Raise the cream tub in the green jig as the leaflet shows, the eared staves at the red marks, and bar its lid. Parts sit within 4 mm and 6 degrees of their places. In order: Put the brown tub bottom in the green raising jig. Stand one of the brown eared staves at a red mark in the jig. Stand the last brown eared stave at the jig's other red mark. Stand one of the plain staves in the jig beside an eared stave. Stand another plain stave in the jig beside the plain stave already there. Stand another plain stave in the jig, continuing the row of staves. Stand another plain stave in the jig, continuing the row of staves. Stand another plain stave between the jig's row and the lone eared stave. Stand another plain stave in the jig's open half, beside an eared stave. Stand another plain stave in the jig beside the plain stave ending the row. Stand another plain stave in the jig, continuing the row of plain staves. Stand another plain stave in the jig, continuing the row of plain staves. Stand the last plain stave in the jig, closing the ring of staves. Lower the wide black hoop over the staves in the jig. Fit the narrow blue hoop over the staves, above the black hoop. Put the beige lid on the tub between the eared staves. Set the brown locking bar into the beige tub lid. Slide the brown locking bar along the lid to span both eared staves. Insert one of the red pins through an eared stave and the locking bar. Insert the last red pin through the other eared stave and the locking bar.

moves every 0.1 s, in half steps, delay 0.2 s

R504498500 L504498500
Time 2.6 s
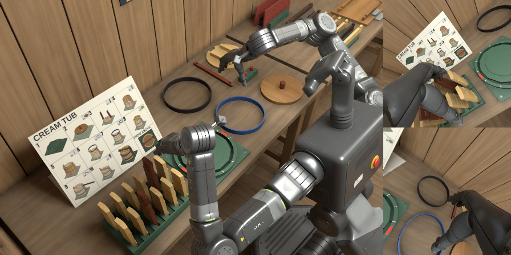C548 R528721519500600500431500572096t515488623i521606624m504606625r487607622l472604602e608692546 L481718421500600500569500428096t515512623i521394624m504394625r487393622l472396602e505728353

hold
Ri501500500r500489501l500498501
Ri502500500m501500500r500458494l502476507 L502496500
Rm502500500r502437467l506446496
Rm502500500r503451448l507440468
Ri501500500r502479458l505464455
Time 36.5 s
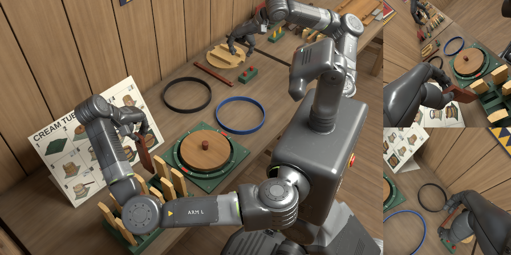C548 R536706534500600500408500538040t515520624i524574626m506574625r490540566l478539559e630690540 L447714446504600503433504426006t516463624i524442625m507442625r490460557l479460552e461700369

L618488578t501485495m499507497r499498499e508504539
L622494577i499507497e510506547
L626502577i499508497e513508553
L629504573e515506553
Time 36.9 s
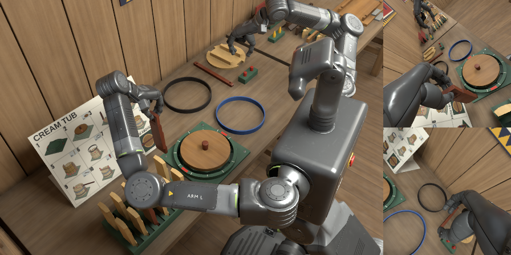C548 R536706535500600500408500538040t515520624i524574626m506574625r490540566l478539559e630690540 L462711464503600502433503426007t515463624i523442625m506442625r490458556l478458551e462698382

L632506562e517508553
L635510554504500500500e517506551
L635514548e521510554
L628520542e523508554
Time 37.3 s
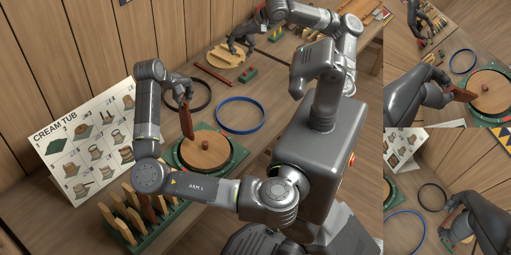C548 R536706535500600500408500538040t515520624i524574626m506574625r490540566l478539559e630689540 L486712479502600502433503426007t515463624i524442625m506442625r490458556l478458551e465699393

L612522534
L582520521
L543510508502498498500
hold
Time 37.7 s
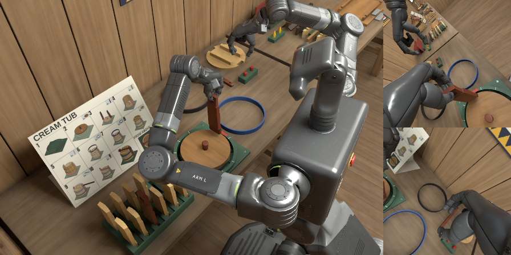C548 R536706535500600500408500538040t515520624i524574626m506574625r490540566l478539559e629689540 L511716488502600503433504426007t515463624i524442625m506442625r490458556l478458551e469701403

hold
hold
hold
hold
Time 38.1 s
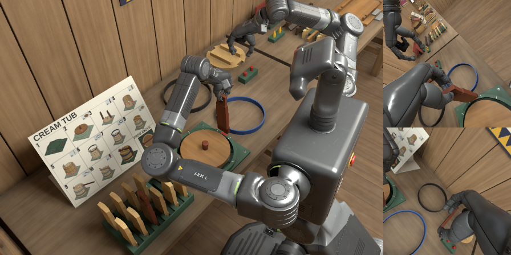C548 R536706534500600500407500538040t515520624i524574626m506574625r490540566l478539559e629689540 L516718489503600504434505425007t515463624i524442625m506442625r490458556l478458551e470702405

L499506494498504502500
L499514490498504504500
L497522488498504504500
L497524492
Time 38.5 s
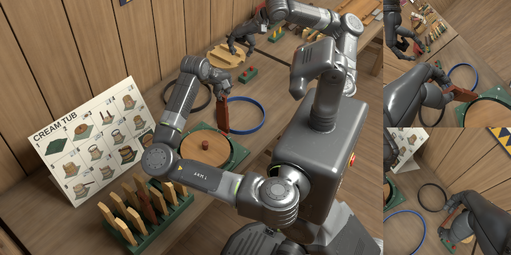C548 R536706535500600500408500538040t515520624i524574626m506574625r490540566l478539559e629689540 L516718489503600504433505426007t515463624i524442625m506442625r490458556l478458551e470702405

L499522494
L502520496
hold
L500504498
